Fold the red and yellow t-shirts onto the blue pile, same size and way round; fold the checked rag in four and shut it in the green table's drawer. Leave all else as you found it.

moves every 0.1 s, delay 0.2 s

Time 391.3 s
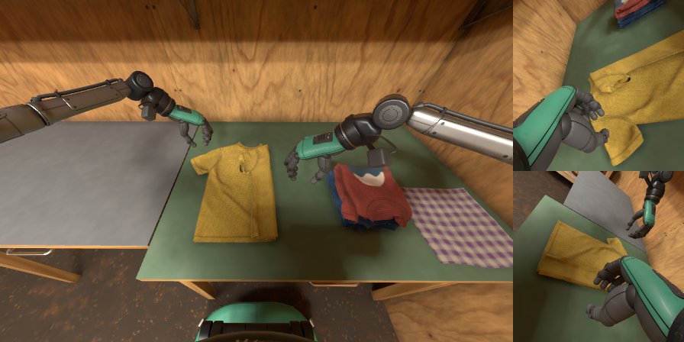C546 R534586326500600500405500531035t515521624i521572625m504572625r487572622l472574609e622541267 L455593372500600500407500464023t515471624i521434625m504432625r487432621l472430609e402535287 E500540

L536509508
L536509508
L536510507
L535511506
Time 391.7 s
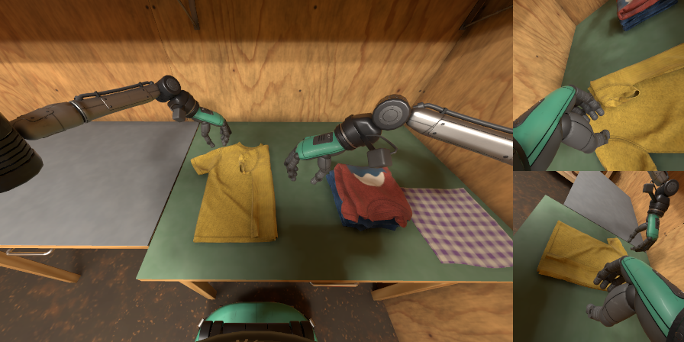C546 R534586326500600500405500531035t515521624i521572625m504572625r487572622l472574609e622541267 L470597376500600500407500464025t515473624i521433625m504433626r487432621l472430609e412536294 E500540

L536511506
L538513505e530505510
L540514504
L539516504
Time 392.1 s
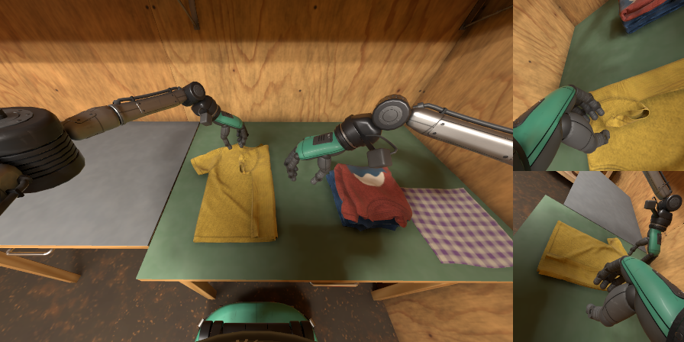C546 R534586326500600500405500531035t515521624i521572625m504572625r487572622l472574609e622541267 L485601379500600500407500464025t515473624i521433625m504433626r487432621l472430609e423540299 E500540

L535520503
L523523502
L511523501
L502522500
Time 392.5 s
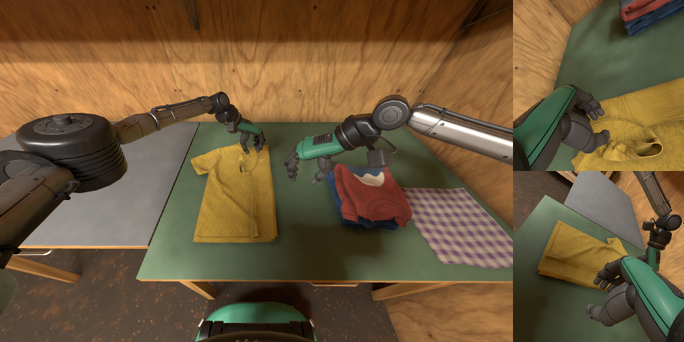C546 R534586326500600500405500531035t515521624i521572625m504572625r487572622l472574609e621541267 L500609380500600500407500464025t515473624i521433625m504433626r487432621l472430609e437544302 E500540

L499519499
L498511500
hold
hold
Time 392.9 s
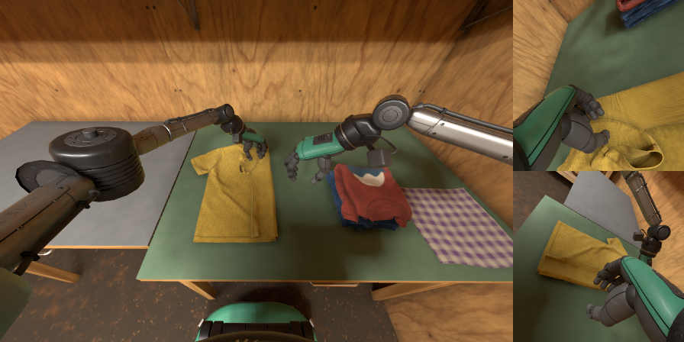C546 R534586326500600500405500531035t515521624i521572625m504572625r487572622l472574609e622541267 L501618380500600500407500464025t515473624i521433625m504433626r487432621l472430609e442549301 E500540

hold
L496500500
L493500500
L488500500
L486500500
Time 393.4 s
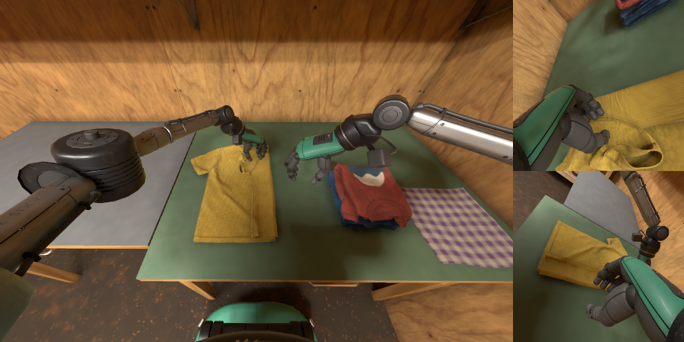C546 R534586326500600500405500531035t515521624i521572625m504572625r487572622l472574609e622541267 L501618380500600500407500464025t515473624i521433625m504433626r487432621l472430609e442550301 E500540

L483500499e487496499
L482500499
L481499500
L481500500
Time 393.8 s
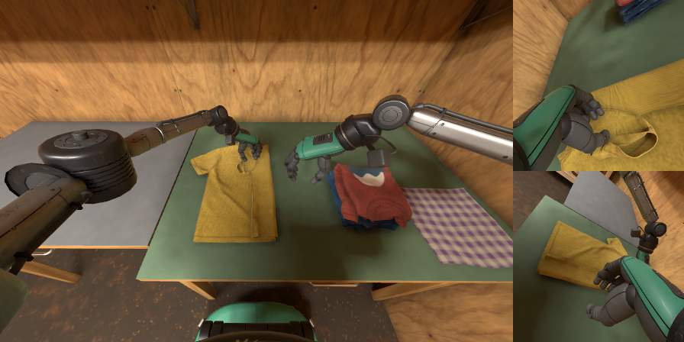C546 R534586326500600500405500531035t515521624i521572625m504572625r487572622l472574609e622541267 L495618380500600500407500464025t515473624i521433625m504433626r487432621l472430609e438549301 E500540

L481500500
L482500499
L481500500
L481500500
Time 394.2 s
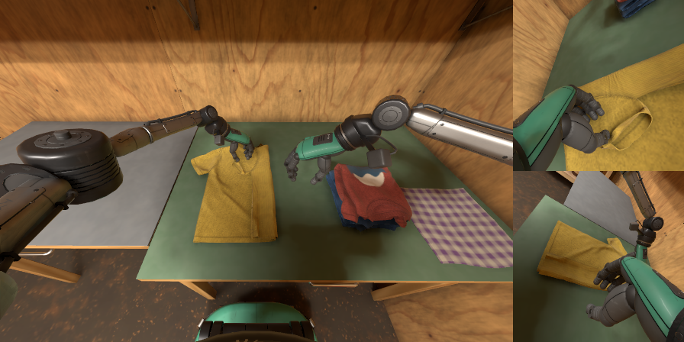C546 R534586326500600500405500531035t515521624i521572625m504572625r487572622l472574609e622541267 L488618380500600500407500464025t515473624i521433625m504433626r487432621l472430609e432549300 E500540

L481500500
L482500499
L481500500
L482500500
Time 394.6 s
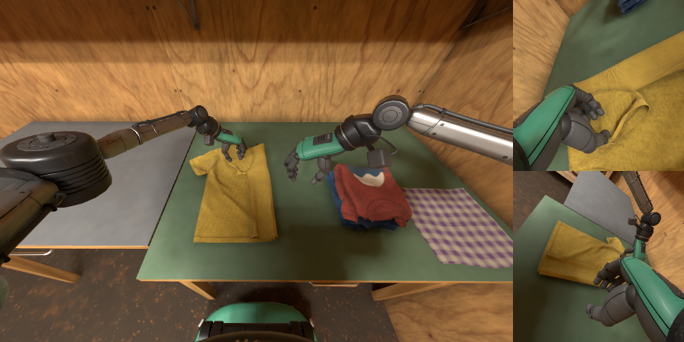C546 R534586326500600500405500531035t515521624i521572625m504572625r487572622l472574609e622541267 L480618380500600500407500464025t515473624i521433625m504433626r487432621l472430609e428549299 E500540

L482500500
L484499499
L487499500e494496499
L491500500
